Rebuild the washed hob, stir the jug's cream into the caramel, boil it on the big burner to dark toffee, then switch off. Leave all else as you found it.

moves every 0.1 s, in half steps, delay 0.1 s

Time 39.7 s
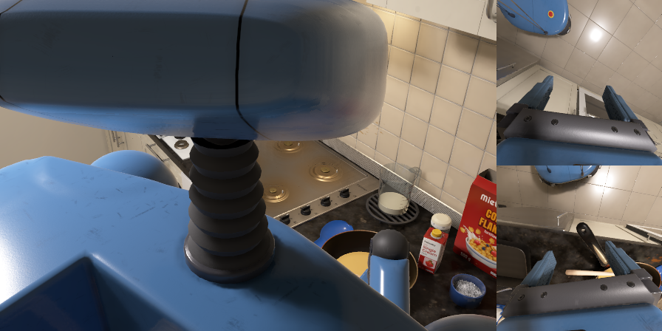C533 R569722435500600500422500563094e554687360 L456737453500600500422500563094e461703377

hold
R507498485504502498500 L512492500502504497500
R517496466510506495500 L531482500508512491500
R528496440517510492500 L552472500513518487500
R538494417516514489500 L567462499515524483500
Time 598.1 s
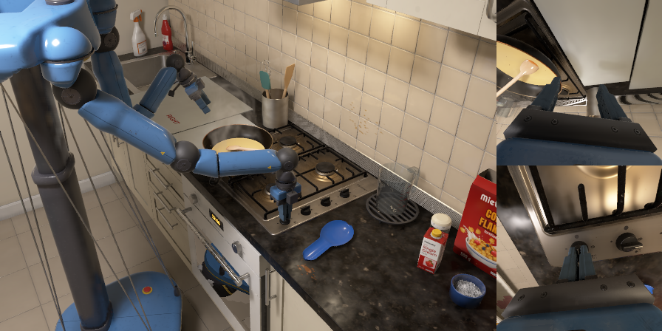C533 R527756572500600500585500553009e448687563 L455721713550587502496500600070e378717667

hold
hold
hold
hold
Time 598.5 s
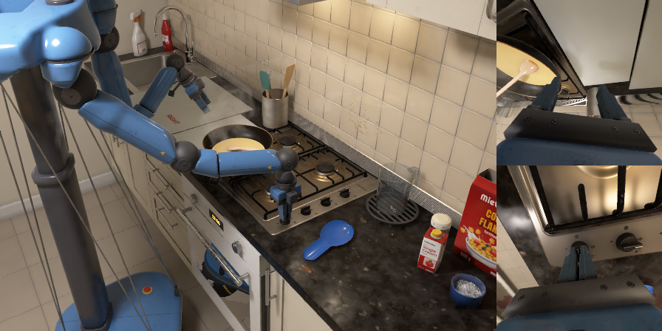C533 R527756572500600500585500553009e448687563 L455721713550587502496500600070e378717667

hold
hold
hold
hold
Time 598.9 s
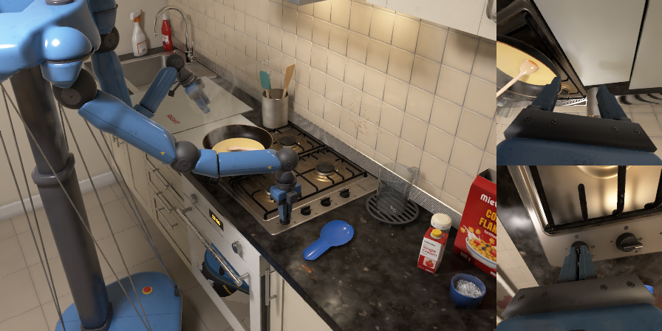C533 R527756572500600500585500553009e448687563 L455721713550587502496500600070e378717667

hold
hold
hold
hold
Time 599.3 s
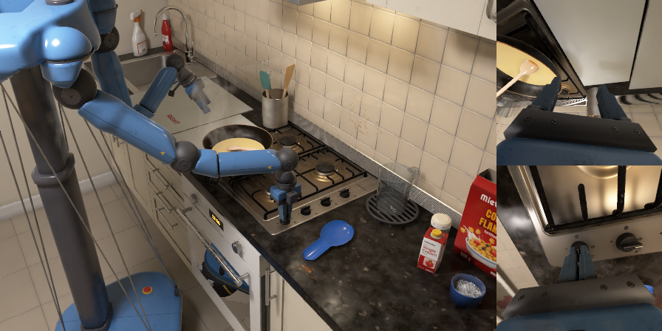C533 R527756572500600500585500553009e448687563 L455721713550587502496500600070e378717667

hold
hold
hold
hold
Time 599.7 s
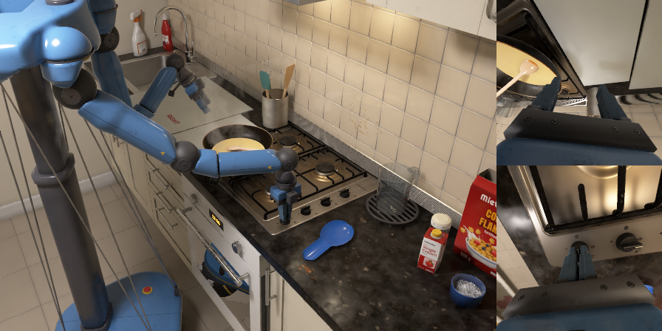C533 R527756572500600500585500553009e448687563 L455721713550587502496500600070e378717667

hold
hold
hold
hold
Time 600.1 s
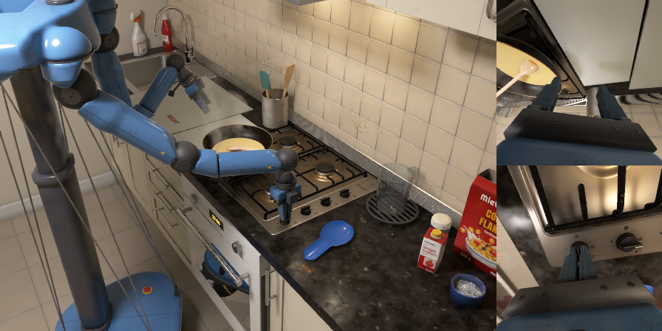C533 R527756572500600500585500553009e448687563 L455721713550587502496500600070e378717667

hold
hold
hold
hold
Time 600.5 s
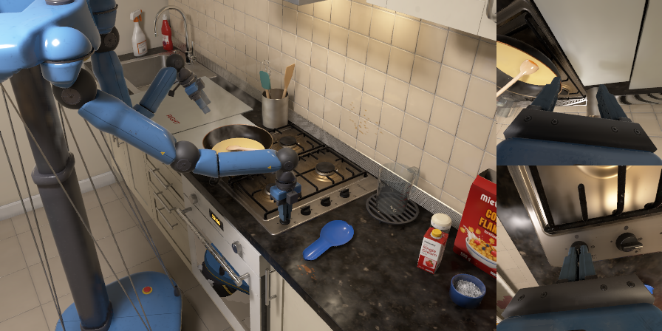C533 R527756572500600500585500553009e448687563 L455721713550587502496500600070e378717667

hold
hold
hold
hold
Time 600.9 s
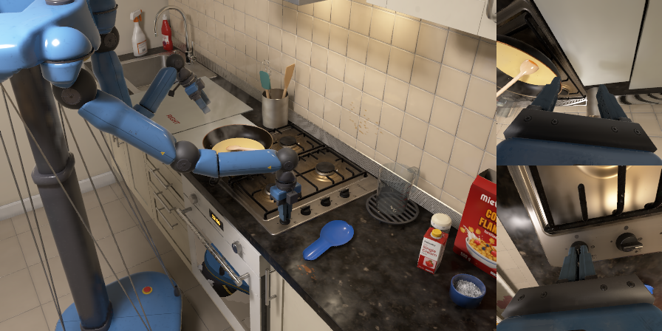C533 R527756572500600500585500553009e448687563 L455721713550587502496500600070e378717667

hold
hold
hold
hold
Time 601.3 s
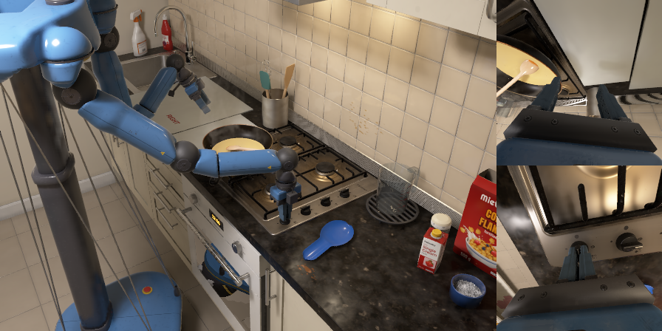C533 R527756572500600500585500553009e448687563 L455721713550587502496500600070e378717667

hold
hold
hold
hold
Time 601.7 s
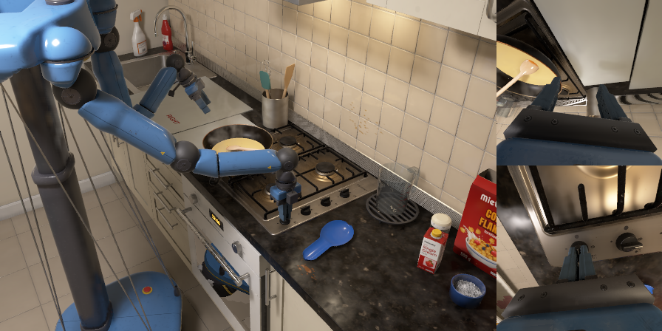C533 R527756572500600500585500553009e448687563 L455721713550587502496500600070e378717667

hold
hold
hold
hold
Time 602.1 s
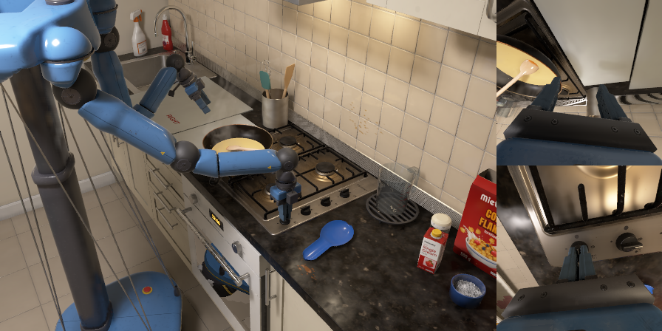C533 R527756572500600500585500553009e448687563 L455721713550587502496500600070e378717667

hold
hold
hold
hold
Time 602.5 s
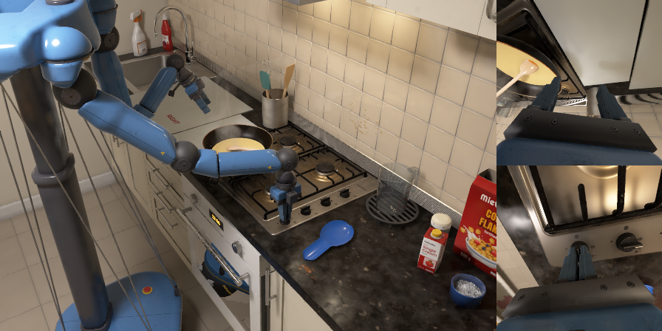C533 R527756572500600500585500553009e448687563 L455721713550587502496500600070e378717667

hold
hold
hold
hold
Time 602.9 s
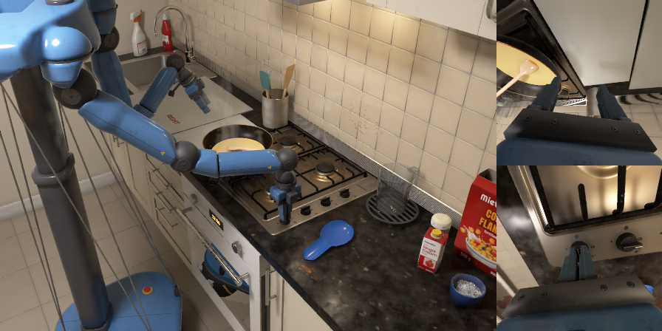C533 R527756572500600500585500553009e448687563 L455721713550587502496500600070e378717667

hold
hold
hold
hold
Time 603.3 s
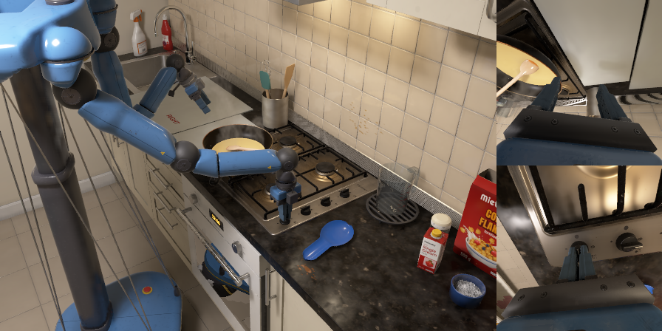C533 R527756572500600500585500553009e448687563 L455721713550587502496500600070e378717667

hold
hold
hold
hold
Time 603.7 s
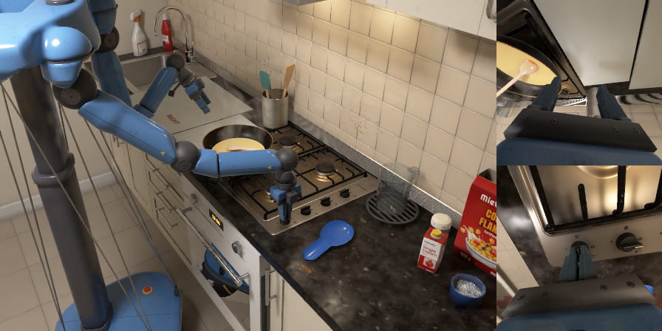C533 R527756572500600500585500553009e448687563 L455721713550587502496500600070e378717667

hold
hold
hold
hold
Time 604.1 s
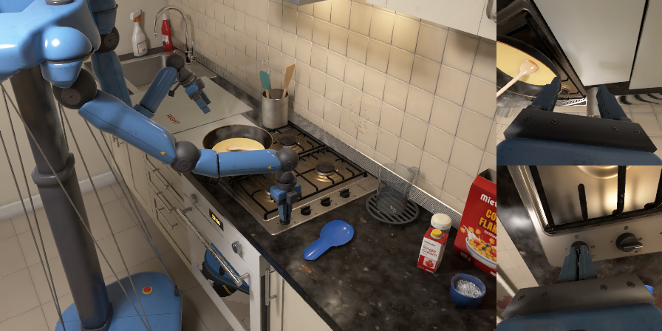C533 R527756572500600500585500553009e448687563 L455721713550587502496500600070e378717667

hold
hold
hold
hold
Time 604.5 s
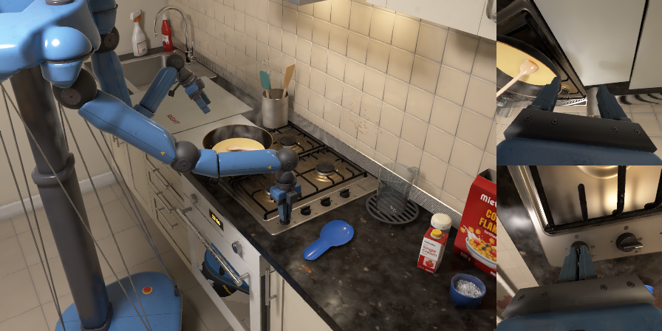C533 R527756572500600500585500553009e448687563 L455721713550587502496500600070e378717667

hold
hold
hold
hold
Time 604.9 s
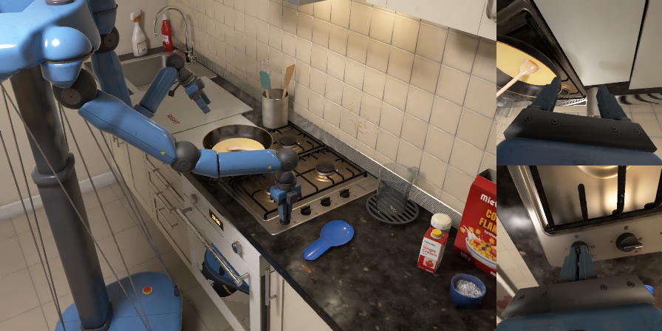C533 R527756572500600500585500553009e448687563 L455721713550587502496500600070e378717667

hold
hold
hold
hold
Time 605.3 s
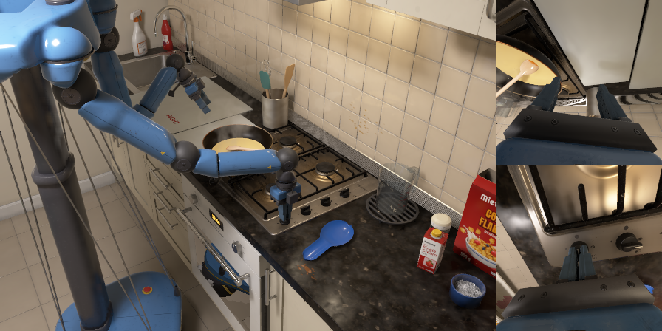C533 R527756572500600500585500553009e448687563 L455721713550587502496500600070e378717667

hold
hold
hold
hold
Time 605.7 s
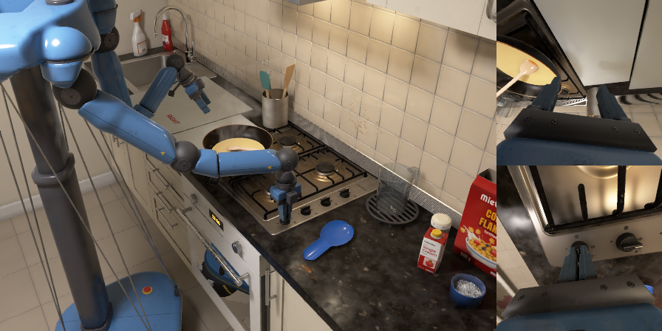C533 R527756572500600500585500553009e448687563 L455721713550587502496500600070e378717667

hold
hold
hold
hold
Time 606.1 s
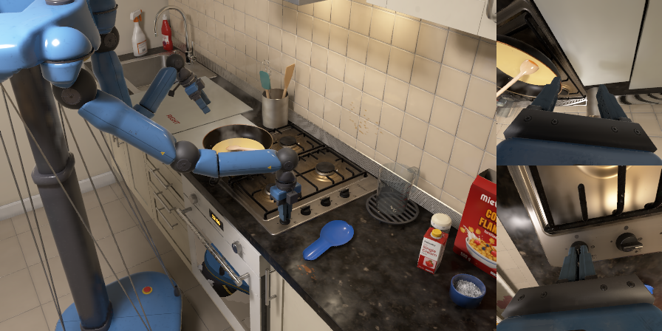C533 R527756572500600500585500553009e448687563 L455721713550587502496500600070e378717667

hold
hold
hold
hold
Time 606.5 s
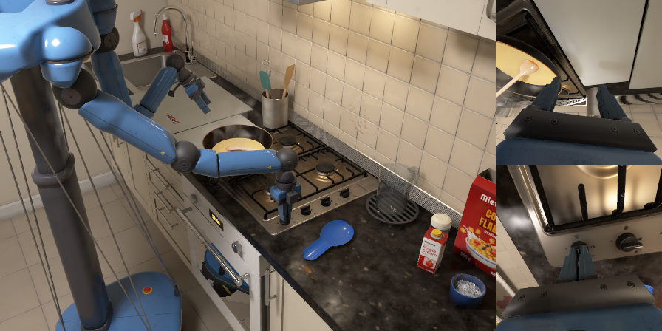C533 R527756572500600500585500553009e448687563 L455721713550587502496500600070e378717667

hold
hold
hold
hold
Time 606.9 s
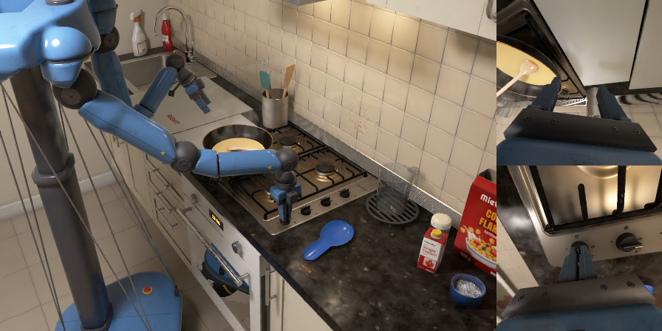C533 R527756572500600500585500553009e448687563 L455721713550587502496500600070e378717667

hold
hold
hold
hold
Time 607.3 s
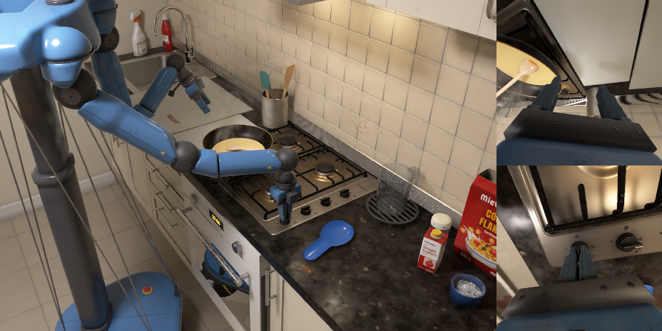C533 R527756572500600500585500553009e448687563 L455721713550587502496500600070e378717667

hold
hold
hold
hold
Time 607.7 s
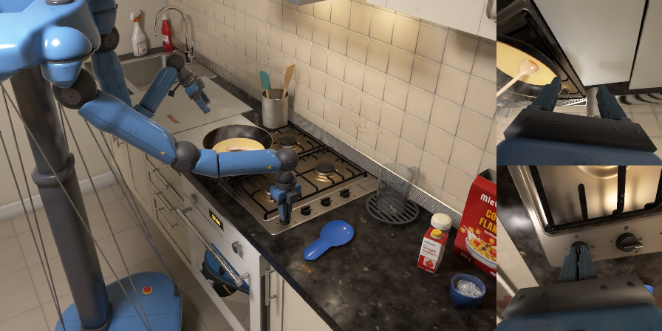C533 R527756572500600500585500553009e448687563 L455721713550587502496500600070e378717667

hold
hold
hold
hold
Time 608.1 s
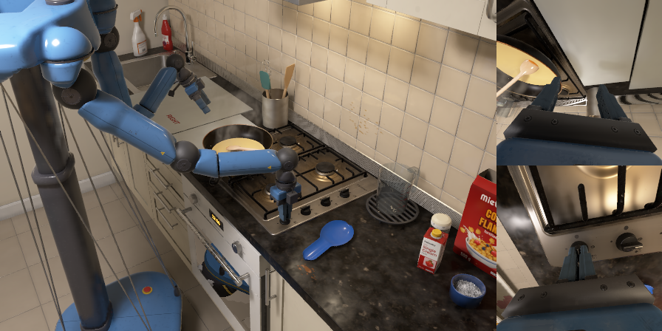C533 R527756572500600500585500553009e448687563 L455721713550587502496500600070e378717667

hold
hold
hold
hold
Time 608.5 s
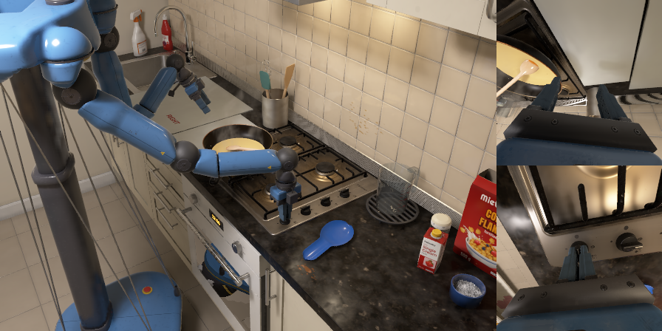C533 R527756572500600500585500553009e448687563 L455721713550587502496500600070e378717667

hold
hold
hold
hold
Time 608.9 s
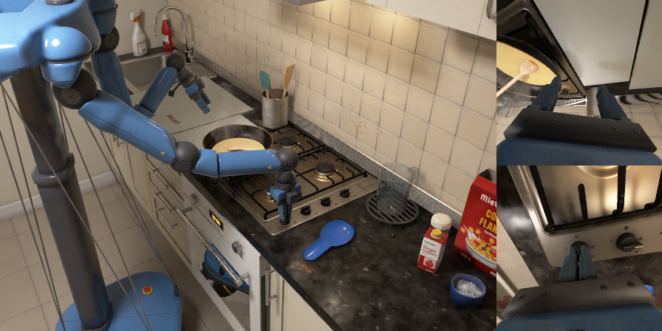C533 R527756572500600500585500553009e448687563 L455721713550587502496500600070e378717667

hold
hold
hold
hold
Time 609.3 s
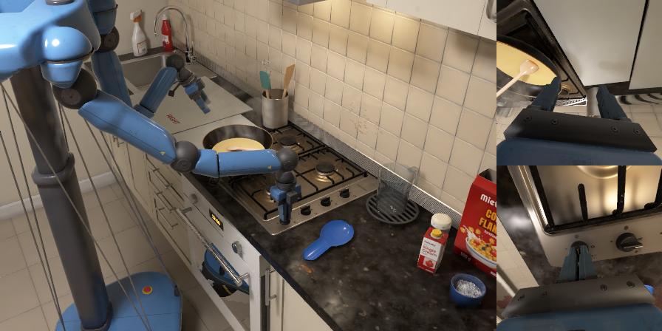C533 R527756572500600500585500553009e448687563 L455721713550587502496500600070e378717667

hold
hold
hold
hold
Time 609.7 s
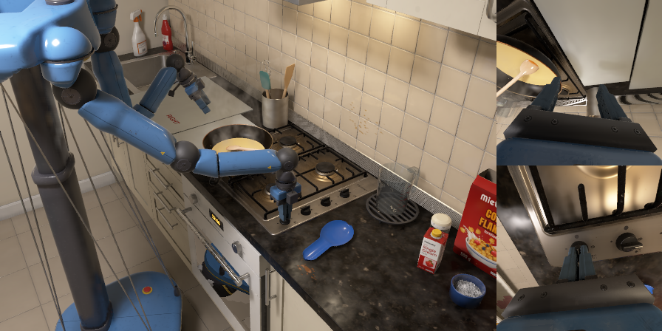C533 R527756572500600500585500553009e448687563 L455721713550587502496500600070e378717667

hold
hold
hold
hold
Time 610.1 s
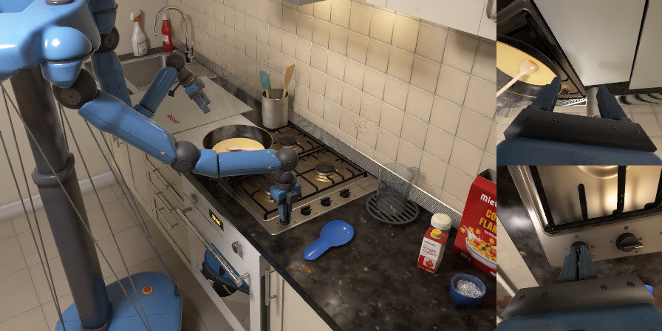C533 R527756572500600500585500553009e448687563 L455721713550587502496500600070e378717667

hold
hold
hold
hold
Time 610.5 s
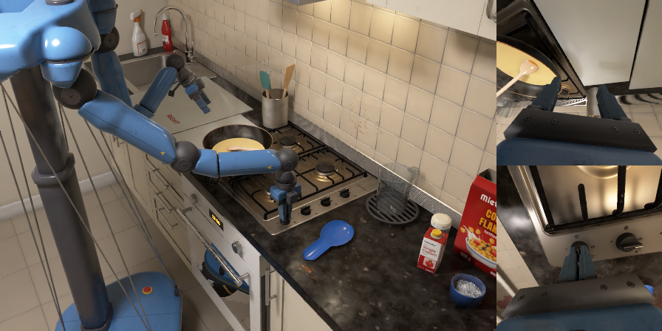C533 R527756572500600500585500553009e448687563 L455721713550587502496500600070e378717667

hold
hold
hold
hold
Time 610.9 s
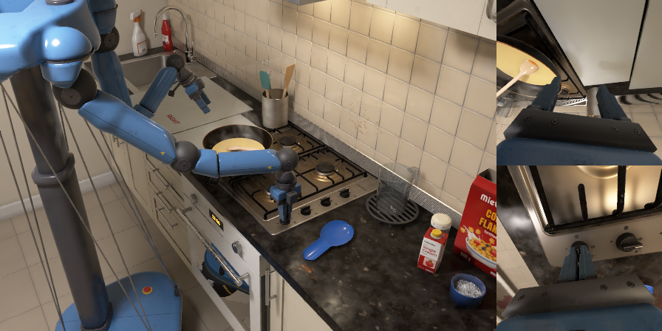C533 R527756572500600500585500553009e448687563 L455721713550587502496500600070e378717667

hold
hold
hold
hold
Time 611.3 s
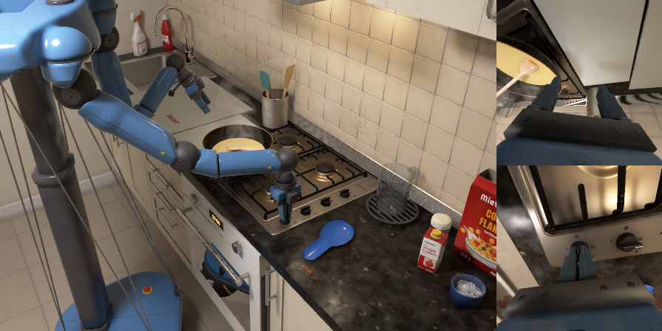C533 R527756572500600500585500553009e448687563 L455721713550587502496500600070e378717667

hold
hold
hold
hold
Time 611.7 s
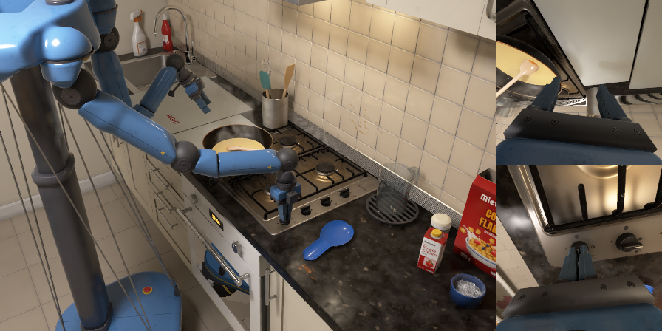C533 R527756572500600500585500553009e448687563 L455721713550587502496500600070e378717667

hold
hold
hold
hold
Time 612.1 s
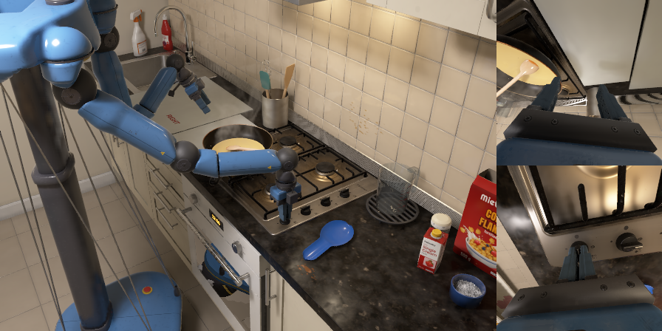C533 R527756572500600500585500553009e448687563 L455721713550587502496500600070e378717667

hold
hold
hold
hold
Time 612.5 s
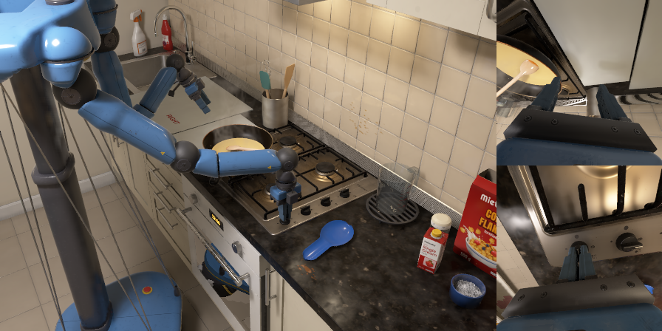C533 R527756572500600500585500553009e448687563 L455721713550587502496500600070e378717667

hold
hold
hold
hold
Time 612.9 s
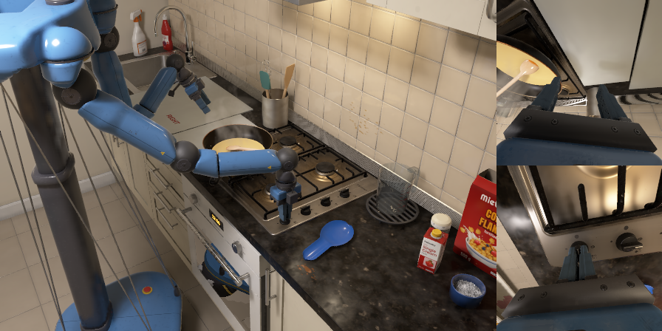C533 R527756572500600500585500553009e448687563 L455721713550587502496500600070e378717667

hold
hold
hold
hold
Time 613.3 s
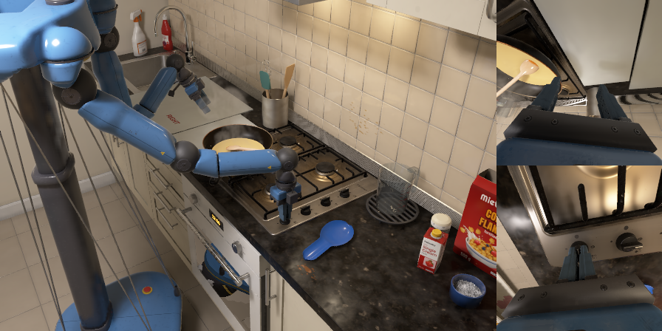C533 R527756572500600500585500553009e448687563 L455721713550587502496500600070e378717667

hold
hold
hold
hold
